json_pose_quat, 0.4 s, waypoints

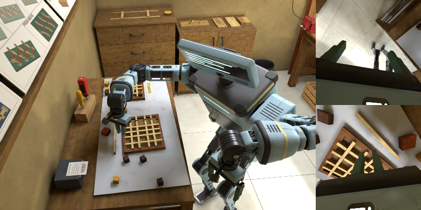R 569 -268 91, 0 0 -100, 45 -89 0, 20. L 477 337 252, 0 0 -100, 0 -100 0, 110. Base. Camera 956 653 1057, -44 -64 -63, -81 58 -3
{"right": {"position": [0.569, -0.268, 0.091], "rotation": [0.002, -0.973, -0.232, -0.002], "gripper": 0.020}, "left": {"position": [0.477, 0.337, 0.252], "rotation": [0.000, -1.000, 0.000, 0.000], "gripper": 0.110}, "base": [0.000, 0.000, 0.000]}

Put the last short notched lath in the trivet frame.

{"right": {"position": [0.606, -0.265, 0.086], "rotation": [0.001, -0.899, -0.438, -0.003]}}
